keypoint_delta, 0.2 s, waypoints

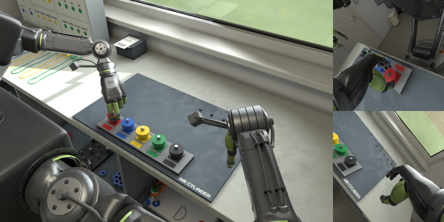R 157 550 474, 0 100 -1, 29 1 96, 58, tips 15 10 124, 24 83 125, 6 83 125, -10 40 66, -21 40 59. L -209 646 751, 0 100 0, -36 0 93, 38, tips 15 -20 124, 24 -74 125, 6 -74 126, -10 -42 56, -22 -42 51. Base. Camera 709, -2 65 76, 100 2 0

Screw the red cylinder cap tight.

R500501500501501504499501496t500500500i500500500m500500500r500500500l500500500 L502503501522500489472500511t501485497i499508499m500510498r500500501l501500501 B500500500
